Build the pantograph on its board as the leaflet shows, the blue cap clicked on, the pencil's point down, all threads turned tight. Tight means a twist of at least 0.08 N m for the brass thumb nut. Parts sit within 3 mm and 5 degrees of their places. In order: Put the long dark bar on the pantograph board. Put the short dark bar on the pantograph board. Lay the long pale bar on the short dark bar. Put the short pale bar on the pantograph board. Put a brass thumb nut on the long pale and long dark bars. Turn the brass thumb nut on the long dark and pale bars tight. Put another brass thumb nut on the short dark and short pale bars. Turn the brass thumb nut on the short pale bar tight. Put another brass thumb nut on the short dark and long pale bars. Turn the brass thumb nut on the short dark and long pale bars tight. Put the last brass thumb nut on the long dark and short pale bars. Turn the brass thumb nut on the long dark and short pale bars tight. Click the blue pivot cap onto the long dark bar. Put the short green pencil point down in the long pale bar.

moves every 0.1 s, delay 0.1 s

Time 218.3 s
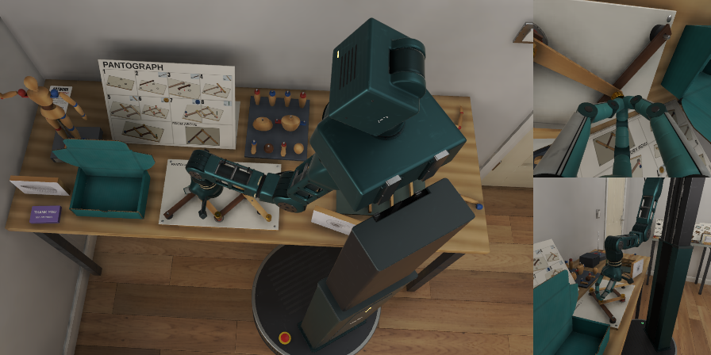C566 R448869406461586533434449555000t500496651i507504654m493504654e520805375

R496508497497564500500
R495507498498563500500
R494507499498563501500
R494507500498563501500
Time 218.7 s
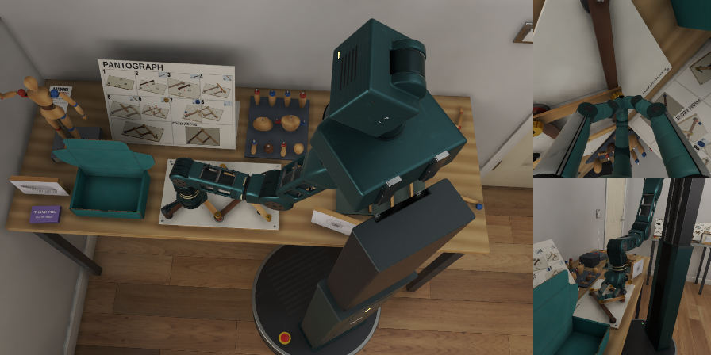C566 R448869405501586551501449586000t500496651i508504654m493504654e511802375

R494507502498564501500t500504499m512493493
R495507503499564501500t500505498i488493493m513492492
R496503503500550502500i487492493m514492492
R498497502500527502500t500506498i486492492m515491491
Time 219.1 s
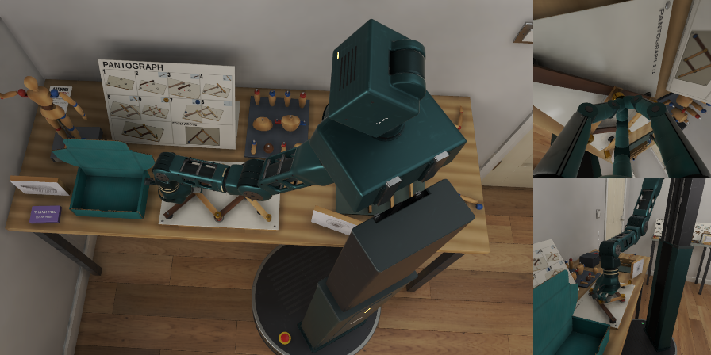C566 R447869405540586531567449554000t500497651i508505654m493504654e498794379

R499494501500497502500t500507497i485492491
R502496499500468500500
R504498497500450500500
R505499497500444500500
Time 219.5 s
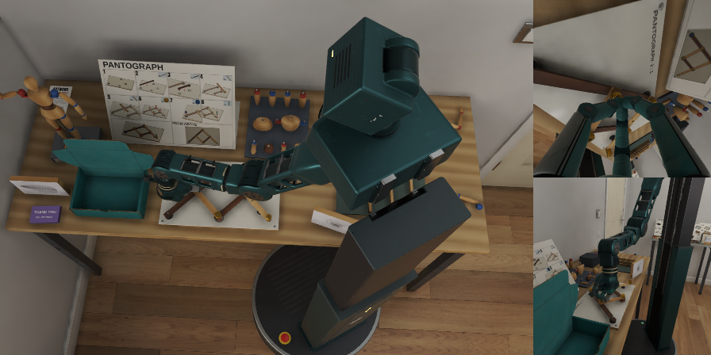C566 R446868405533587537558450565000t500494653i507504653m493504654e499795379

R505500498500443500500
R504500500500443500500
R503501501500444500500
R503501502501444499500t500504498i494496496m507496496
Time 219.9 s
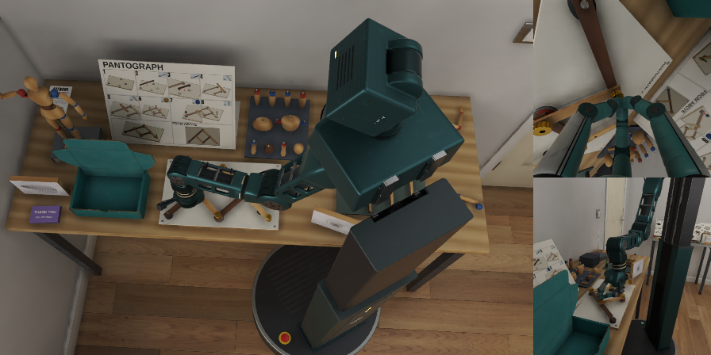C566 R447867405496587549494451587000t500494653i507504653m493504654e511802375

R503500502501444499500t500503498
R503500502501443500500
R502500503500443500500t500503498m507496496
R502501503500443499500i494497497
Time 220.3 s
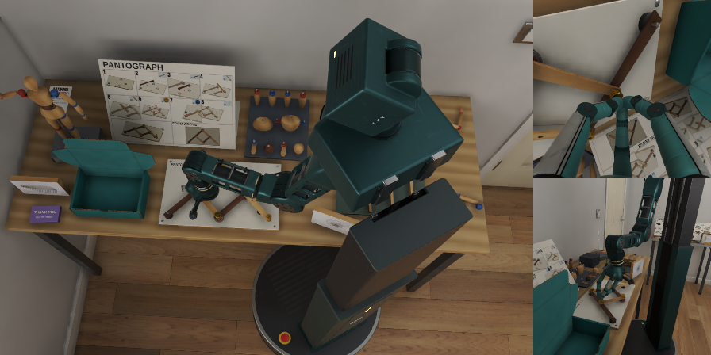C566 R448867405462587532433450556000t500493652i507504653m493504654e519805374

R500500504501443499500
R500500503501443500500t500503498m506496496
R499500503501443500500
R499500503501443500500
